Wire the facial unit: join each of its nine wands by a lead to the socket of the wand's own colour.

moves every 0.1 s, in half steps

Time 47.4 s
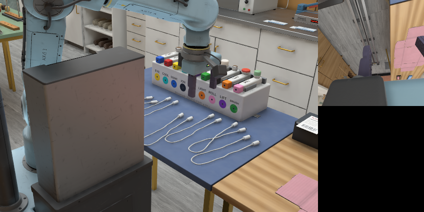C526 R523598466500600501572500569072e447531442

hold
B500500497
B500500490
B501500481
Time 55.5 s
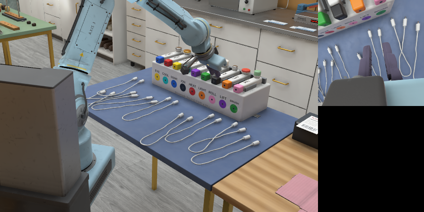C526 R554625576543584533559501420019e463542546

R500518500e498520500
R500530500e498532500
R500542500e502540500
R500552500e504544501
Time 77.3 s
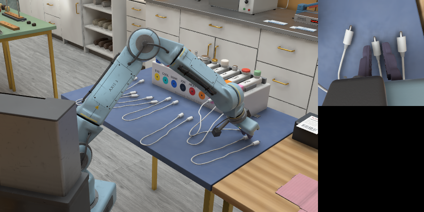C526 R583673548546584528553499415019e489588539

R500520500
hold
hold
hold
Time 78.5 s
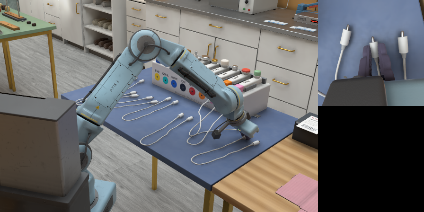C526 R583674548546584528553499415012e490589540

R494446510498500498500
R484428528492498493500
R474424551488494490500
R469420562483492487500
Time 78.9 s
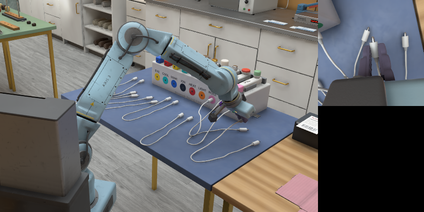C526 R579658555550584524555491417012e480585543

R466422567483492487500
R466424569483492487500
R466426569483492487500e433500541
R459444576483492487500e435510549
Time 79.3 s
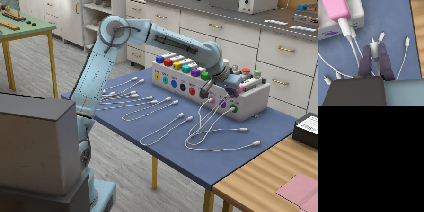C526 R572642570556581516558475423012e465582551

R457472585483492487500
R462520578483492487500
R469562564485492487500
R479590545485494487500
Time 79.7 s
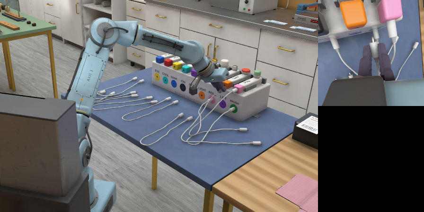C526 R564648586563577510559460430012e455588563

R487598525485494487500
R493586514488494490500
R494564510490496494500
R495536505495498495500
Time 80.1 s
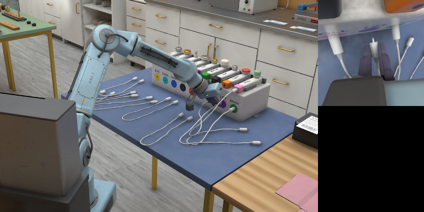C526 R562665590568573505559450436012e453596571

R498512502
R500500500
hold
hold
R505498505
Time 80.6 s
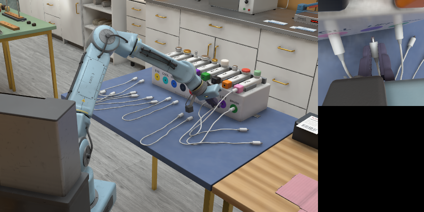C526 R562665590569573506558450436012e453596572

R510498510500498500500
R516498515
R516500515
R516500515
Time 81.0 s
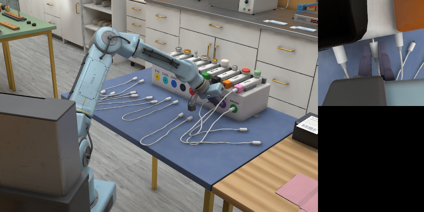C526 R565665592568573506559450437012e455598573

R516500515
R513500513e506516511
Re502510508
R503500505
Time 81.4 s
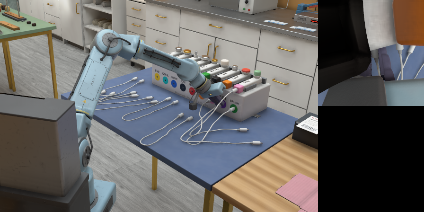C526 R566665593568573505559450436012e456601575

R498500500
R498500498
hold
hold
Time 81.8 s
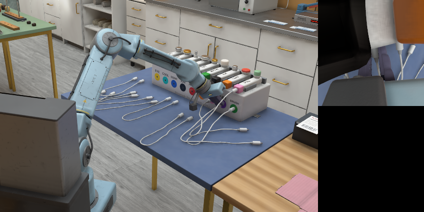C526 R566665593569573506559450437012e456600574

R498500498500500500510
R498500498500500500507
hold
hold
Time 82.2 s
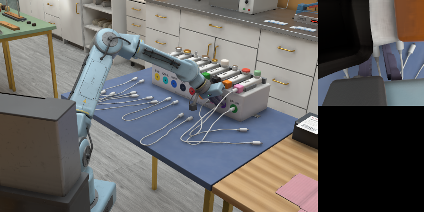C526 R566665593569573506559450437019e455600574

R487490499
R466476495
R446472489505500505500
R436484477516500515500
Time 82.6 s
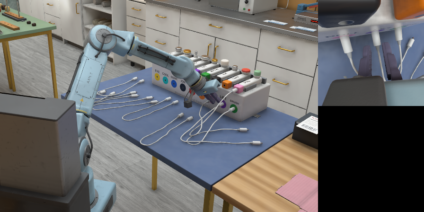C526 R559661592568573507560452436019e450595572

R429492464524500523500
R421494458526500527500
R417498457526500527500
R417498457526500527500
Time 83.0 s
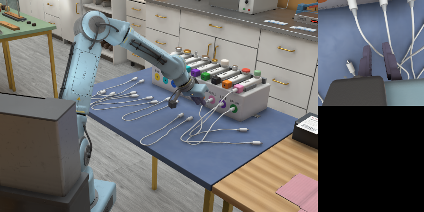C526 R542660584553582522566476429019e447578551

R424496459524500525500
R431496464522500524500
R454500475516500517500
R479500488
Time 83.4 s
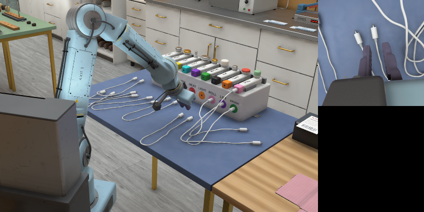C526 R528660576540584536568499427019e447568532

hold
hold
hold
hold
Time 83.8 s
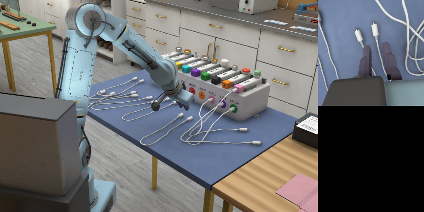C526 R527660576540584536568500427019e447568531

R520518518500498500500
R538536535e536528553
R535552531
R518554517
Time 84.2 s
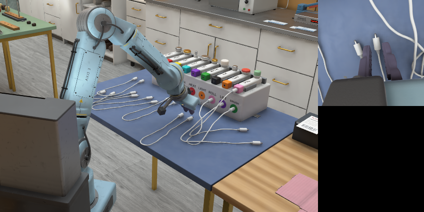C526 R534668581539585536569499427019e454572539

R510550506
R502540502
R500520498
R500506500
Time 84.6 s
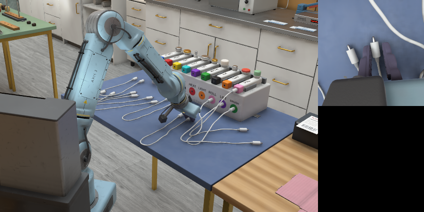C526 R534675582539585536569499427019e460575541

hold
hold
R500500500500500500481
hold
hold
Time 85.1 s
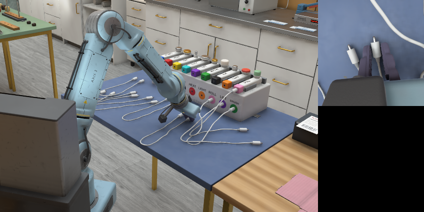C526 R534675582539585536569499427013e460575541

hold
hold
hold
R500496500
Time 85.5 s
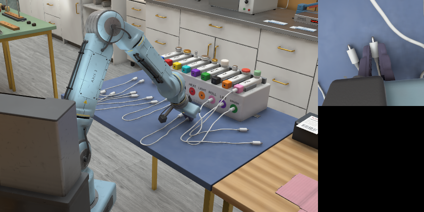C526 R534675582539585536569499427012e460575541

R502476500
R509452502
R529438510
R552436515
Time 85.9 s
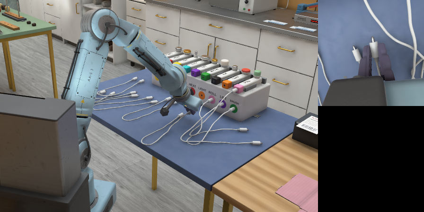C526 R537666583539584537569499427012e456574541

R567438518
R572436521
R572440521
R568444520500502500500e529526529
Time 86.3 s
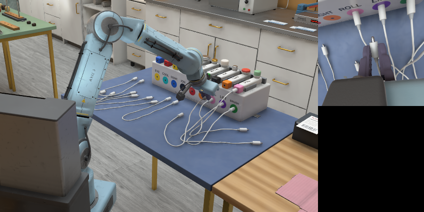C526 R552652587539585536569499427012e460578546

R559452516e526524525
R544464515
R524480507
R507494503
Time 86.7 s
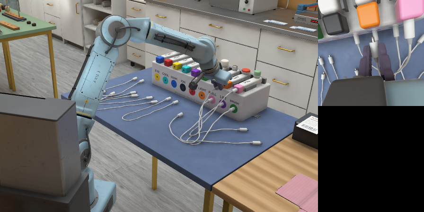C526 R562644590539585536568500427012e465582550

hold
hold
hold
hold
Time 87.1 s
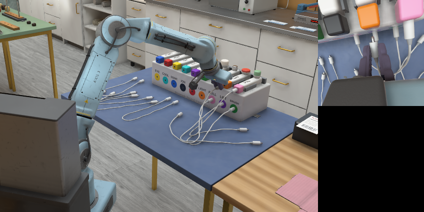C526 R562644590539584536568500427012e465582550

R505500505
R513500512500500498500
R516502515
R516500515
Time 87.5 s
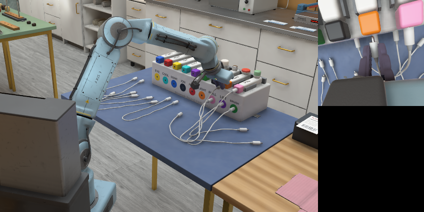C526 R564644592540584536568499427012e467583552

R516500515
R516500517
R514500515
hold
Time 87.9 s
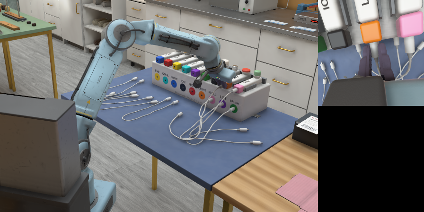C526 R566644594539585535568499427012e469586554

R503500503
R498500498
R496500499
R496500499502500500500
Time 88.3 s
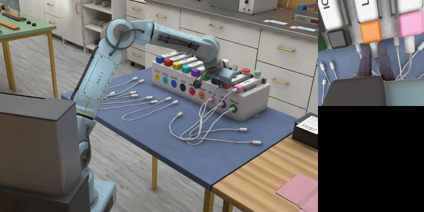C526 R566644593540584536568499427012e468585553

hold
hold
R500500500500500500510
R500500500500500500507
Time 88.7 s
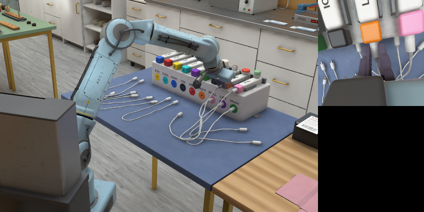C526 R566644593540584536568499427013e468585553

hold
hold
R493490495
R481472490
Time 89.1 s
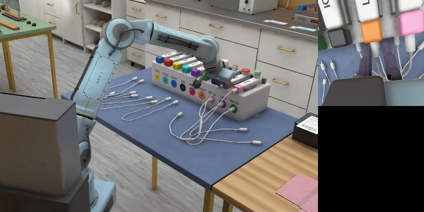C526 R565644593540584536568499427019e468584552

R458470485500498500500
R433488484500496500500
R418510481500492500500
R416528482500492500500
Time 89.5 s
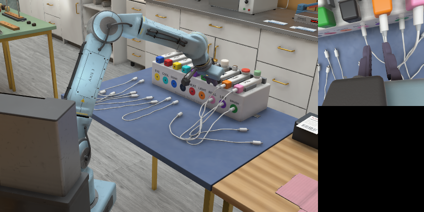C526 R554640590540584537570499428019e458576545

R417542483498492502500e454472467
R417548485498492502500e461478470
R421550485500492500500e468478466
R420550483500492500500
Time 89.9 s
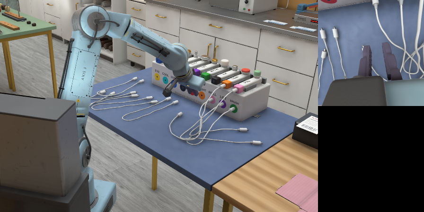C526 R534651586537584540574499433019e449570537

R427546485498492500500
R438540487498492500500
R457528491
R481512496
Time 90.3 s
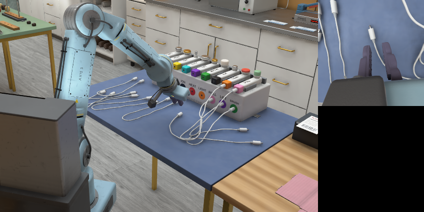C526 R521659583535584541577499437019e446567531

hold
hold
R513518522500492502500
R524538542500486500500
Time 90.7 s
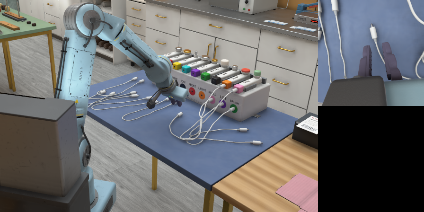C526 R521660584534585541578499437019e447568533

R525552538500490500500
R511554520
R506550509
R500538502
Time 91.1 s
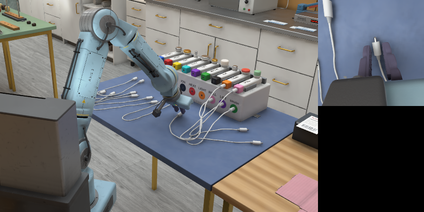C526 R525673591531585543582499442019e456573540

R500520498
hold
hold
hold
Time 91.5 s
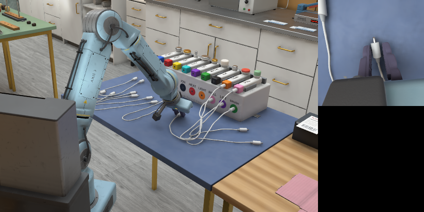C526 R525675590531585543582499442019e458574541

R500500500500498500481
hold
R500500500500500500500
hold
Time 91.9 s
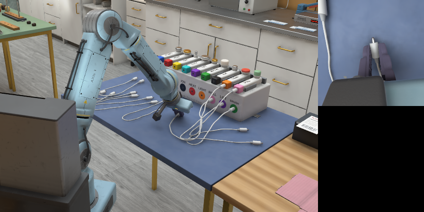C526 R525675590531585543582499443013e458574540

hold
hold
R500496502
R503476503
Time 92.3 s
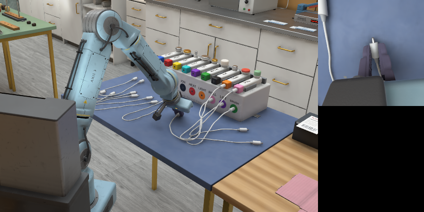C526 R525674591531585543582499443012e458574540

R508456510500502500500
R529458530500510500500
R550472552500518500500e485530563
R561484564500520500500e493546581
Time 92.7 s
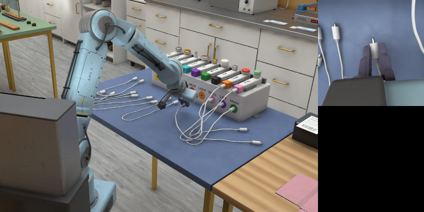C526 R533666599535585540577499436012e454576547

R562488566500520500500
R554492558500518500500
R540494542502514498500
R521496522502508498500
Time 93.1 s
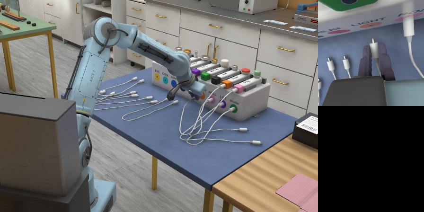C526 R543665610540584536568499427012e455586561

R506500507
hold
hold
R505500505498500502500
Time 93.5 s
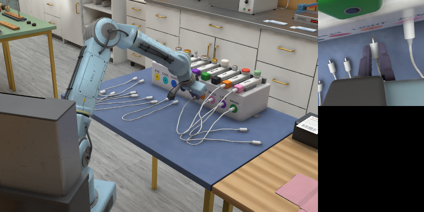C526 R543664610540584536568499427012e455587562

R513500512
R518500515
R518500515
R516500515
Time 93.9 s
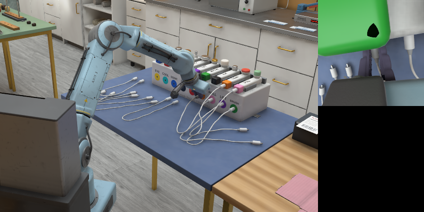C526 R547664613539585535568499427012e457590564

R516500517
R513500513
hold
R501500504
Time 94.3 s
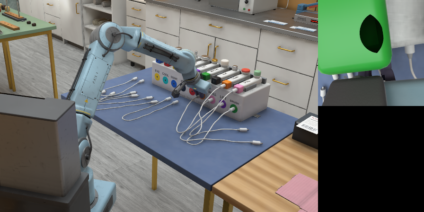C526 R548664614538585535568499427012e458591566

R496498499
R495498497
hold
hold
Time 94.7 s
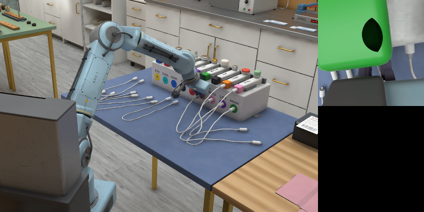C526 R548664614539585536568499427012e458591565

R500500500500500500500
hold
hold
hold
R498500500500500500510
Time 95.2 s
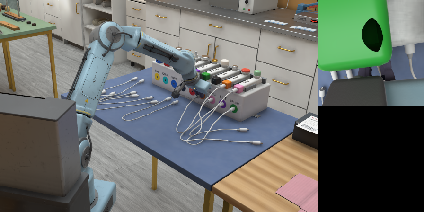C526 R548664614539585536568499427012e458591565

R500500500500500500507
hold
hold
R493492497
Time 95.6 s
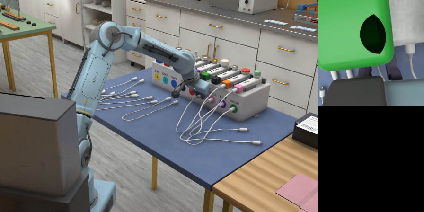C526 R547664614539585536568499427019e458591565

R479474490
R457466489
R433476492500502500500
R412492501
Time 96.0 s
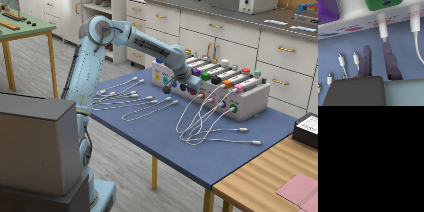C526 R536659612540585536568500426019e450585561

R404500503500504500500
R407502504e426484488
R421502505500502500500e434490490
R441502503
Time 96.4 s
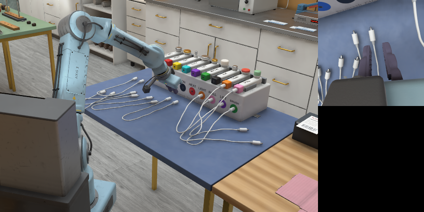C526 R517659613540584535566500425019e435581558

R471502500
hold
hold
hold
R520518518
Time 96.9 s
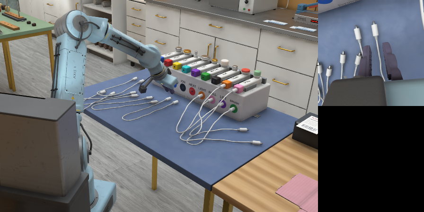C526 R515659613540584535566500425019e432580557

R538536533
R535554529
R518556515
R508550507
